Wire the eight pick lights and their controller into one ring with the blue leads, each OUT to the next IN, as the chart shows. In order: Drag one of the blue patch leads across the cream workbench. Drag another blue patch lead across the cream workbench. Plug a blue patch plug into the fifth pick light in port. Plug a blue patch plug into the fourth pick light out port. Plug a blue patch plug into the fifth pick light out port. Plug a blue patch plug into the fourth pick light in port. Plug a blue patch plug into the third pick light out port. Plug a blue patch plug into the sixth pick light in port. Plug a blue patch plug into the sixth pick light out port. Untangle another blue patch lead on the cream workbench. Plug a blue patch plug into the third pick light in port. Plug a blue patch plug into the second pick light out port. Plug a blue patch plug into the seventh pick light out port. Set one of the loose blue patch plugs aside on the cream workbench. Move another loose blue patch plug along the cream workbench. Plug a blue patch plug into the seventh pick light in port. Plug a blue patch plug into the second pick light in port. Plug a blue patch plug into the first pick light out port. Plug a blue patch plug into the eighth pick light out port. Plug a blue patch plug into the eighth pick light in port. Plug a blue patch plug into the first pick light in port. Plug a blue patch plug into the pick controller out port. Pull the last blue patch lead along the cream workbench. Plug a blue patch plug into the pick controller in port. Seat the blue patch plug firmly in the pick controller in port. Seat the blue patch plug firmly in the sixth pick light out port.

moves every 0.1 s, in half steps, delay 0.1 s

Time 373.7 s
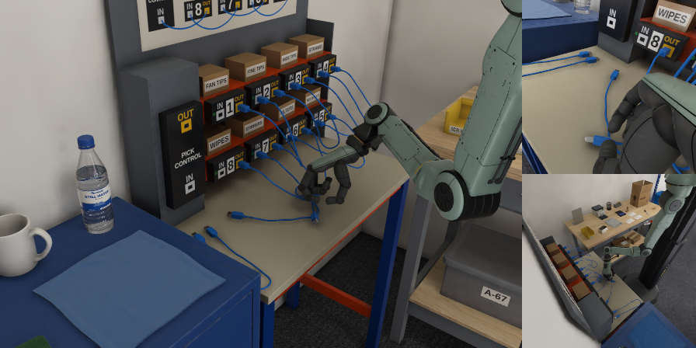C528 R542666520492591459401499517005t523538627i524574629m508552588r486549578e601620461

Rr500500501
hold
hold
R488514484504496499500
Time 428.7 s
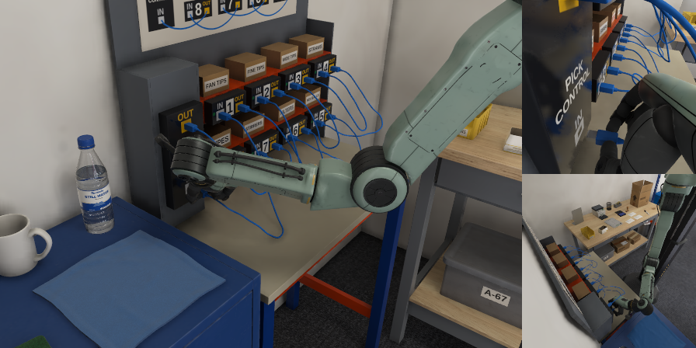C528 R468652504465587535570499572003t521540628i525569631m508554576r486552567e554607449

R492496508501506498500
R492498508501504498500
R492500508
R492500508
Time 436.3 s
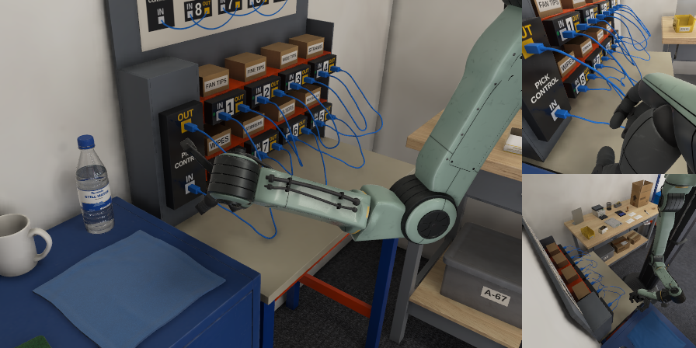C528 R479634468449577540562500579016t522531628i523581630m508552589r486548580e573616436

R516484519504504509500t500502500i500499500
R532474537508506517500t501504499i501495499m500500499r500500498
R543460555510510523500t500501500i500499500m499500500r500500499
R552452568513514530500i500499500
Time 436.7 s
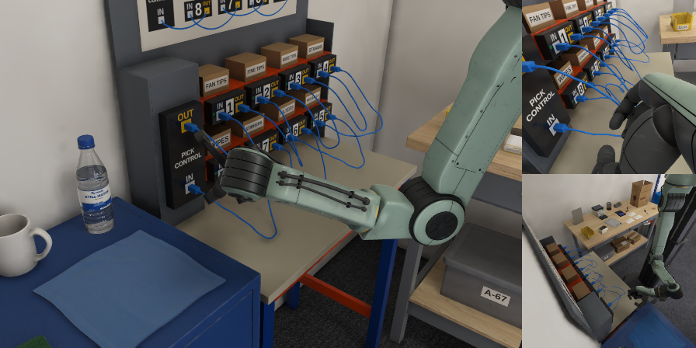C528 R485627476443568546565504576012t523534628i523578630m508552589r486548579e580618439

R558450571514514533500t500506498i501494498m500500498r500500499
R560452572513512530500t500500501i500499500m500500501r500500501
R565460575507512527500t500502500i500498500m501500500
R568472578503510521500t500498501i499503501m500500502
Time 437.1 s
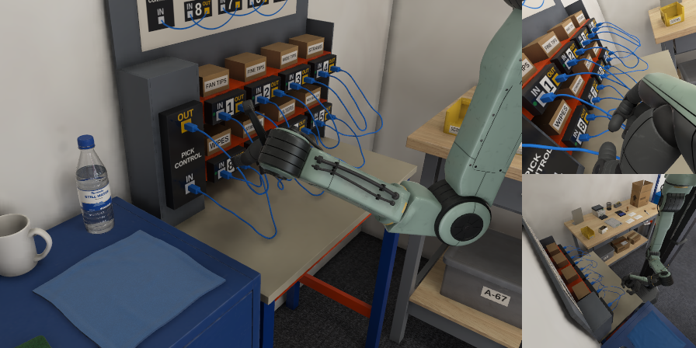C528 R498616493434551556570514570009t522536628i524576630m508552589r486548579e594621442

R575486578496506515500
R578496574489504510500
R575506567484502504500
R571512562484498500500
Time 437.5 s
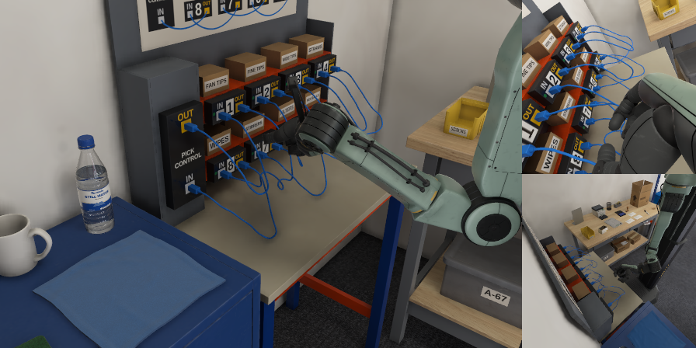C528 R515615509432550553570525567011t522535628i523578630m508552590r486548580e609621443

R565514559484498498500
R562514554484498498500
R561514551484498498500
R557512550486498498500
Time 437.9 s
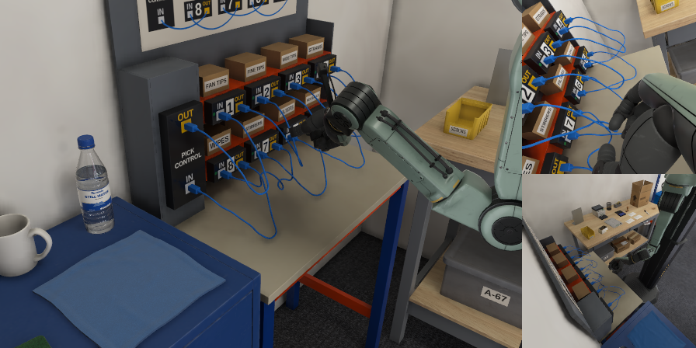C528 R529618520431557545568533565011t522535628i523578630m508552590r486548580e616621438

R555512550486498498500
R556512548484498498500
R554512547485500496500
R553512549486500496500
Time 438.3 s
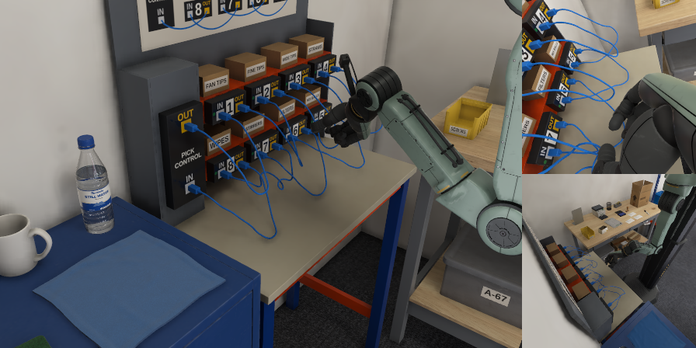C528 R542621531430562536568539562011t522535628i523578630m508552590r486548580e613621436

R553514549486498498500
R555516552487498501500
R554520554491498504500
R552524553492498506500
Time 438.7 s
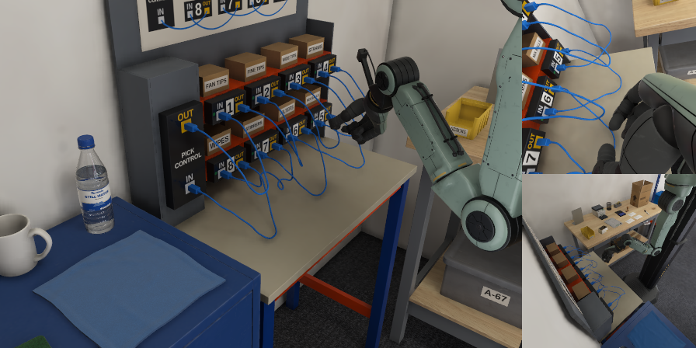C528 R554625542429564528565546560011t522535628i523578630m508552590r486548580e608621439

R548536560501498513500
R543548565509498521500
R530554558516498527500
R518552548519500530500
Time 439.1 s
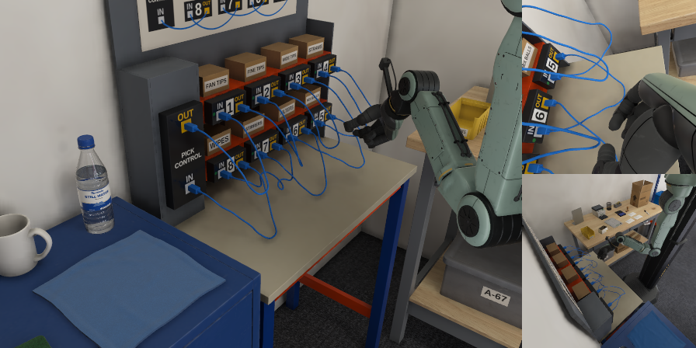C528 R562634555419551528555553564011t522535628i523578630m508552590r486548580e607621437

R514552543521502530500
R509554544521502528500
R502554546524504525500
R494552548526504519500
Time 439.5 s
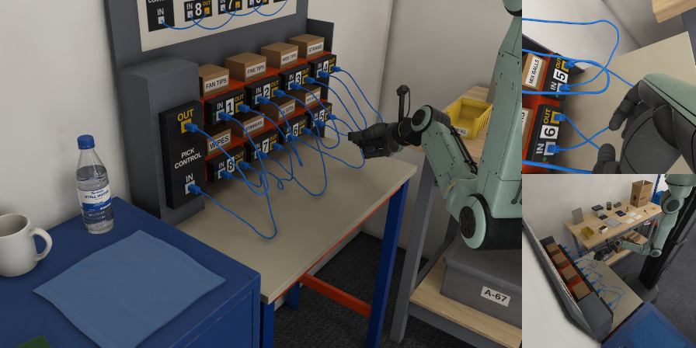C528 R564644566410527534544552573011t522535628i523578630m508552590r486548580e606621436

R481546547527506509500
R470538544525510500500
R462526542519510499500
R458514543513506499500
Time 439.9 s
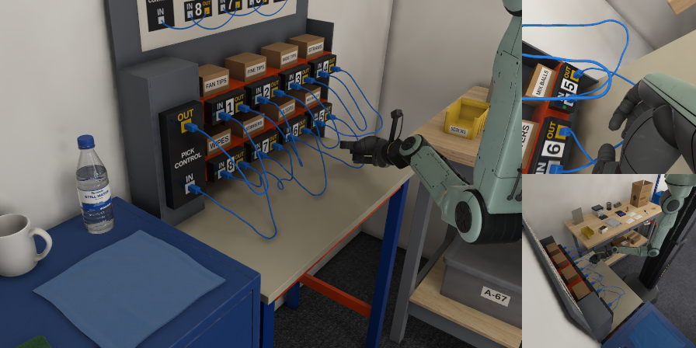C528 R559652577411517542546540579011t522535628i523578630m508552590r486548580e606621442

R458502543504504501500
R461494539499504502500
R463488538498504501500
R465488538497502503500
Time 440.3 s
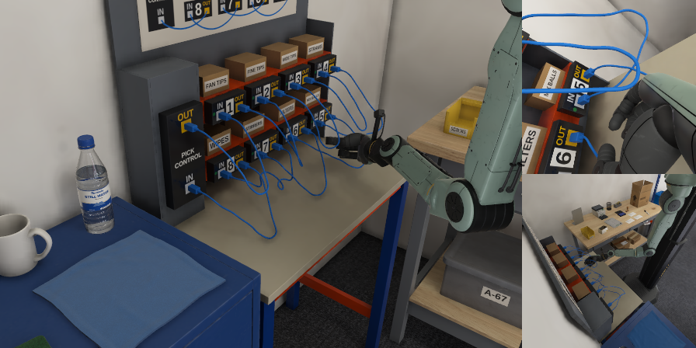C528 R551651586412515545547540579011t522535628i523578630m508552590r486548580e604621452

R468488537497502503500
R473490532
R482492520
hold
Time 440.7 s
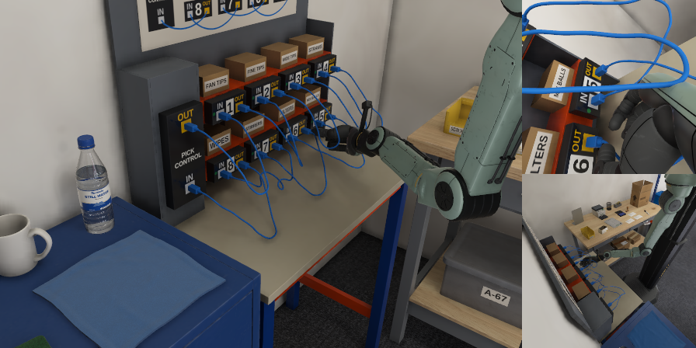C528 R545649593412514546547541578011t522535628i523578630m508552590r486548580e602620459

hold
hold
R492504506t500501500i500499500
R482508514
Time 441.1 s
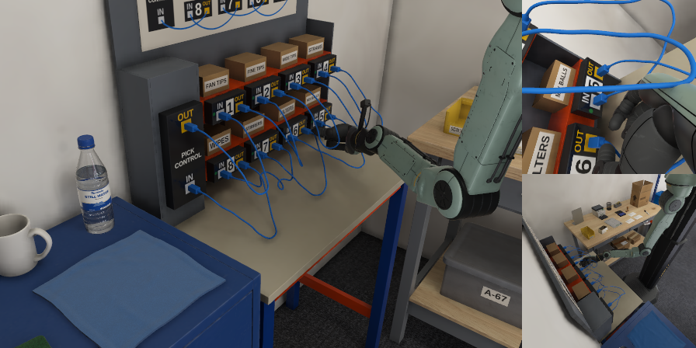C528 R544649593412514546547541578011t522535628i523578630m508552590r486548580e602620460

R479510515t500506498i501495498m500500497r500500498
R482512512t500502500i500498500m500500499r501500500
R487514509t500504499i500496499m500500499r500500499
R490510506t500498501i500501501m500500502r500500501
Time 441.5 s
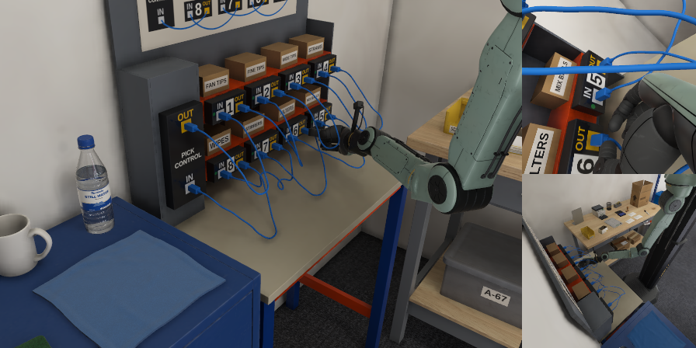C528 R540652596412514546547541578006t522539628i524575630m508552588r487548579e600619464

R495506503t500499500i500498500m500500501
Rt500498501i500501501
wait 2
Rt500502500i500499500
Rt500505500i500495500
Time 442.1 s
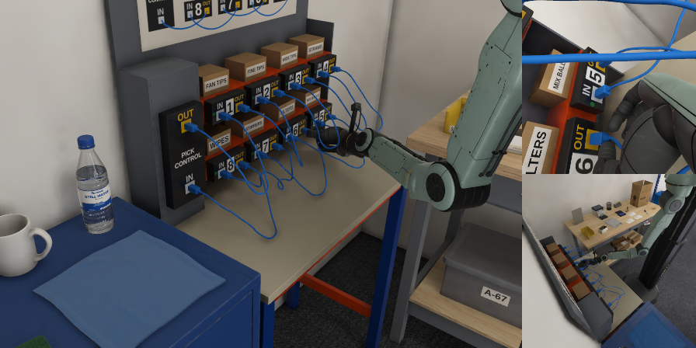C528 R540652597412514546547541578007t522537628i524575630m508552589r487548580e599619465

hold
Ri501495500
Rt500502500i501495500
Rt500502500i501495500
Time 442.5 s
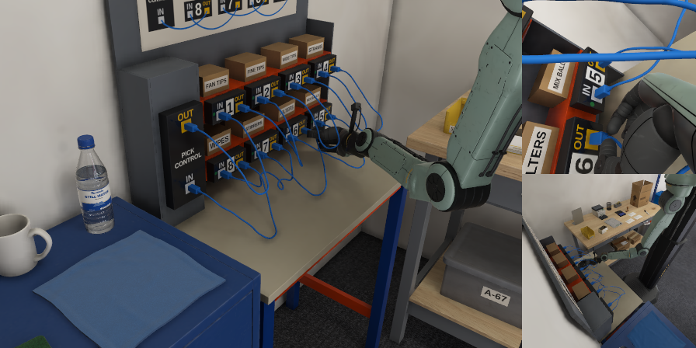C528 R540652597412515546547541578000t522542629i525569631m508552589r487548580e599619465

Rt500503500i500495500
Rt500504500i499500500
Rt500504500i500501500
Rt500505500
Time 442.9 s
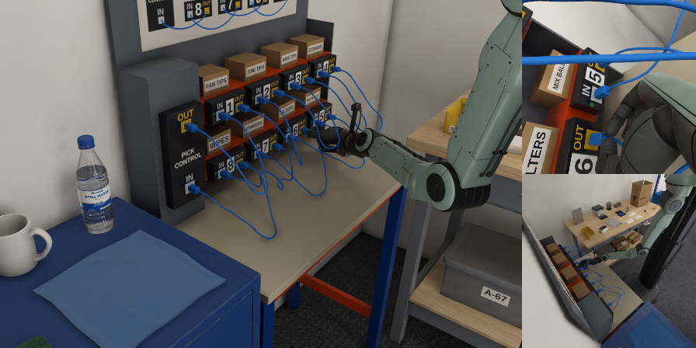C528 R540652597412514546547541578000t522545629i524568631m508552589r487548580e600619465

R498500499
Rt500504500
Rt501504499i500499499
Rt501500499i500498499
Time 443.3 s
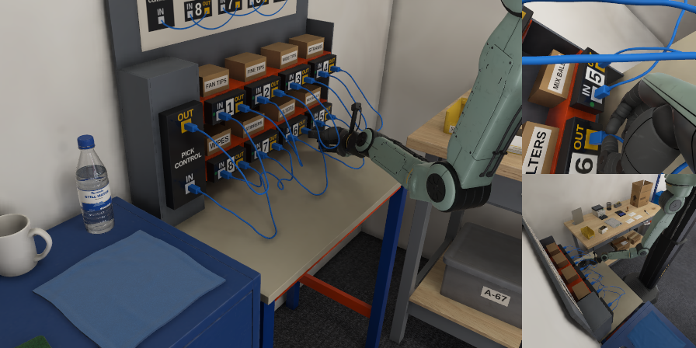C528 R540652597412515546547541578000t522548629i525569632m508552589r487548580e600619464

Rt501506496i501491496m500500498r500500498
Rt503513492i503485491m500500496r500500496
Rt503519489i504481488
Rm500500496r500500496
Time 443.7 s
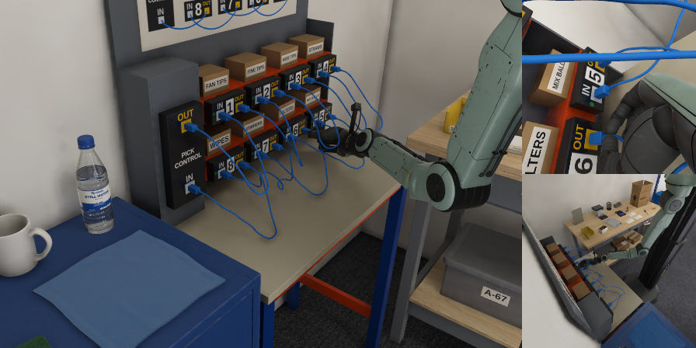C528 R540653597412515546547542578000t523548628i526568631m508552586r487548576e600619464

Rm500500496r500500497
Rm500500496r500500497
R498500501m500500496r500501497
R493500504m500500496r500501497
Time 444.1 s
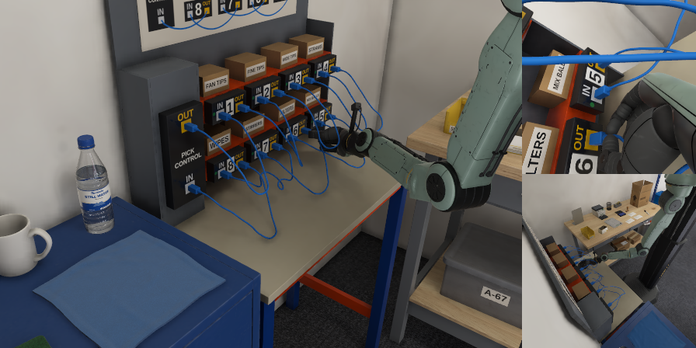C528 R540652597412515546548541578000t521548628i524568631m508553582r487549573e599619465

R485500509
R480500513m500500497r500501497
R477500517500500500500m500501497
R477498517
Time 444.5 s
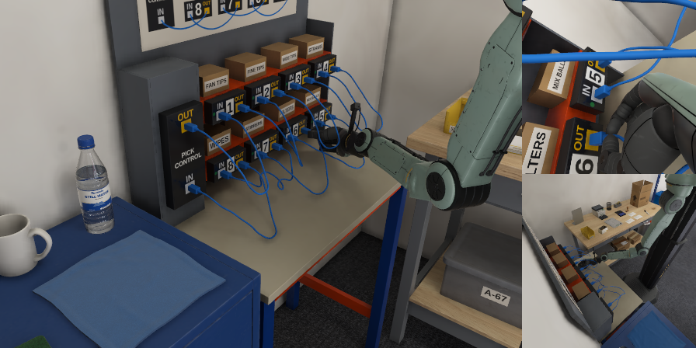C528 R539653597413514546548542577000t521547628i525568630m508553578r487550569e599619466

Rm500501498r500501498
hold
R479498515
Ri504482490r500501500
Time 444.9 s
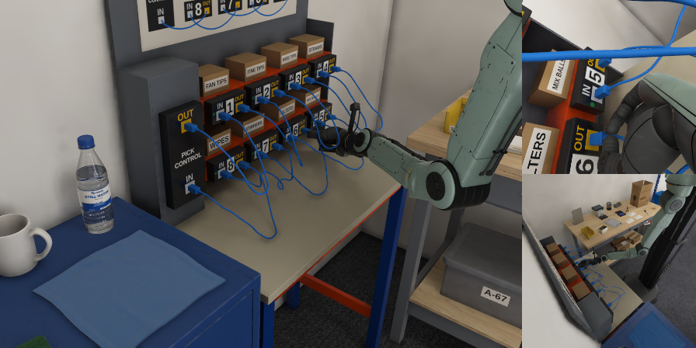C528 R539653597413514547548542577000t521547627i525568629m508554576r487551567e599619466

R484498512t503511494i502489494m500499503r500500503
R490498508t502497501i500502499m500500507r500497507
R493498504t501487502i499511501m500497510r500498509
R496498499t501484503i498513501m500499505
R501498498t500486502i498513502m500498506r500500506
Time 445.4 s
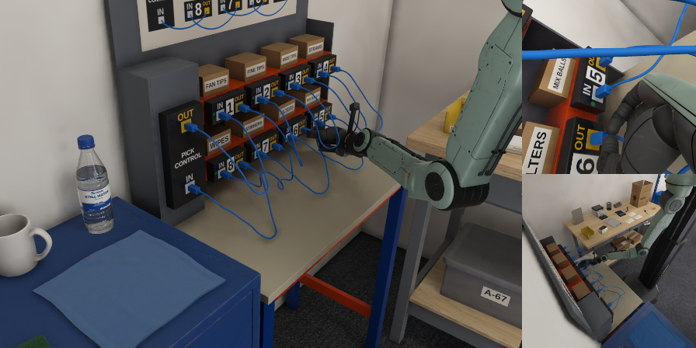C528 R539653598412514546548542577001t523541629i525571628m508552584r487549575e599619465

Rt500495500i499509502m500501505r500499504
R504500501t500500499i500501501
R504500499
R508492494
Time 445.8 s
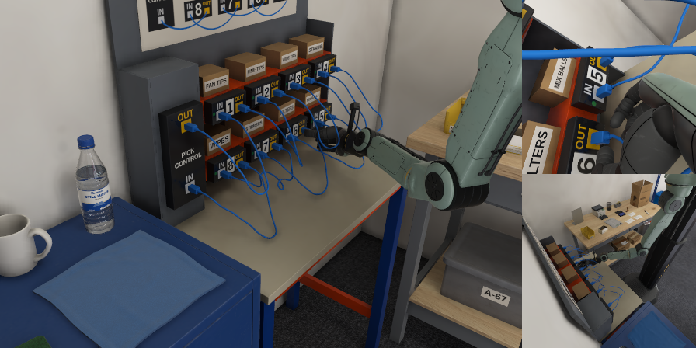C528 R539652597412514546548542578015t522532629i523582631m508552589r487548580e599619465

R518482488
R531484475
R541492461
R546504450502498499500
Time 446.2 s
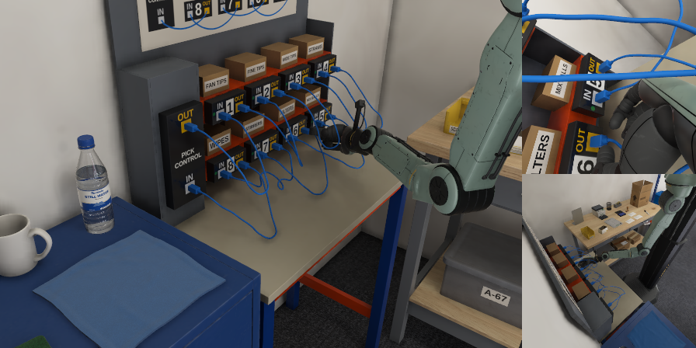C528 R545650593413515546548542577014t522533629i523580631m508552590r487548580e602620458

R546510444505496497500
R548512442503496497500
R549510440499496498500
R549494440490494499500
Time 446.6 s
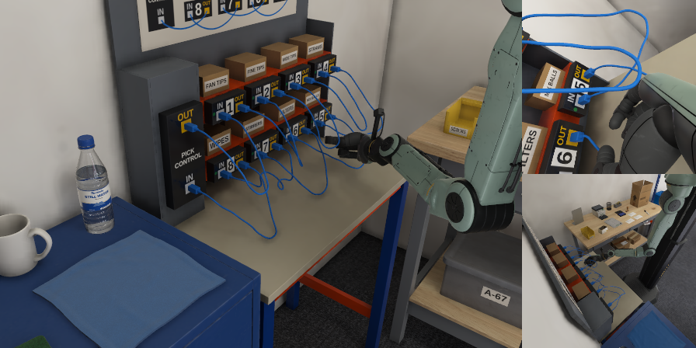C528 R555652581412517544547539579014t522533629i523580631m508552590r487548580e606621444

R546476442481490501500
R539458446474492497500
R532448450472494488500
R520446456476498479500
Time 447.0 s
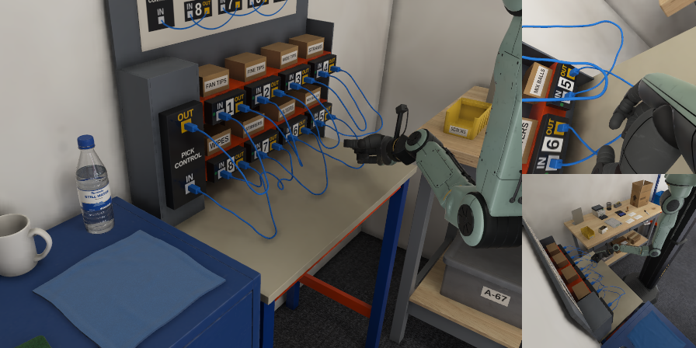C528 R565646567410525537544550574014t522533629i523580631m508552590r487548580e606621435

R510446463482500473500
R505446466485500471500
R504448468487502472500
R503456474490502475500
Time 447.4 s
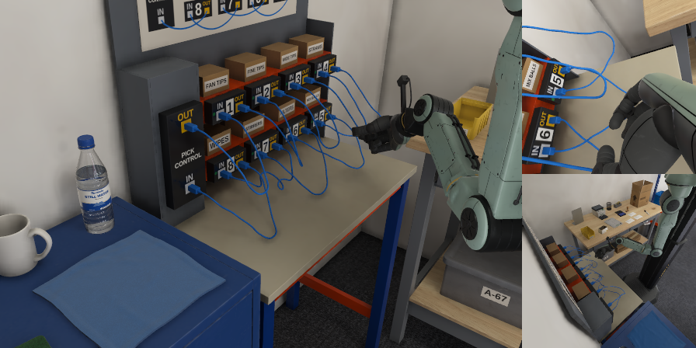C528 R567635558418547533555550567014t522533629i523580631m508552590r487548580e607621435

R503466482492500481500
R500480492494500490500
hold
hold
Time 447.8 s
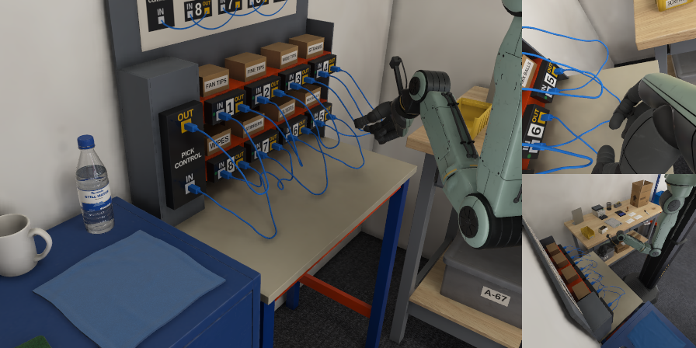C528 R568629555424557531561547563014t522533629i523580631m508552590r487548580e607621438

hold
hold
hold
hold
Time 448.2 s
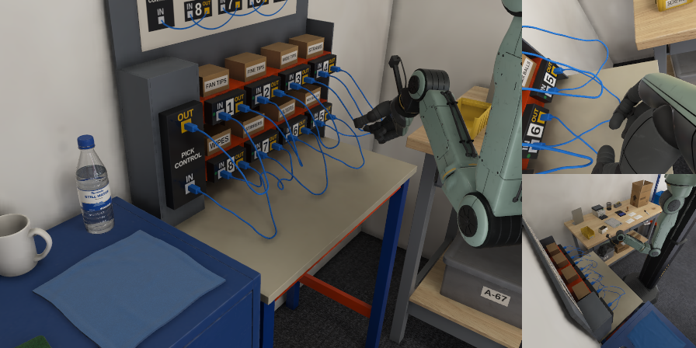C528 R568629555424557531561547564014t522533629i523580631m508552590r487548580e607621438

hold
hold
hold
hold
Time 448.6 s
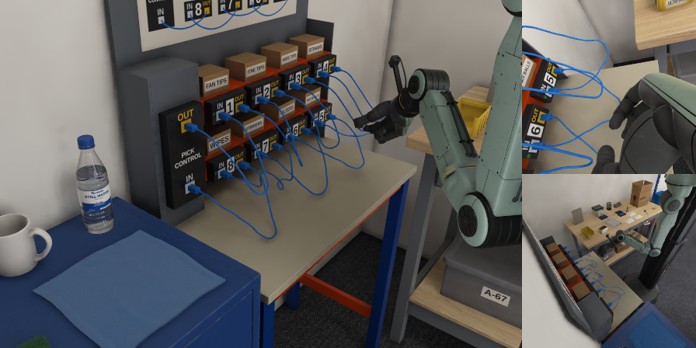C528 R568629555424557531561547564014t522533629i523580631m508552590r487548580e607621438

hold
hold
hold
hold
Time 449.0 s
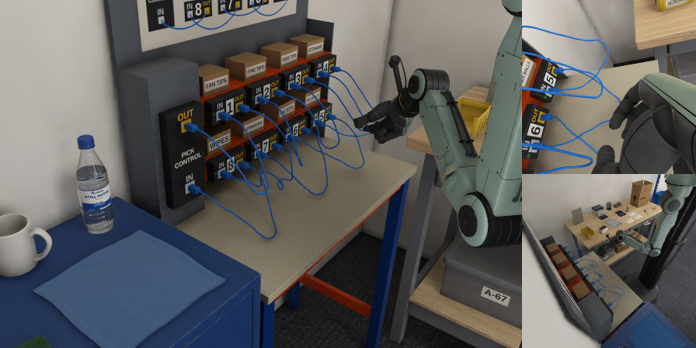C528 R568629555424557531561547564014t522533629i523580631m508552590r487548580e607621438

done
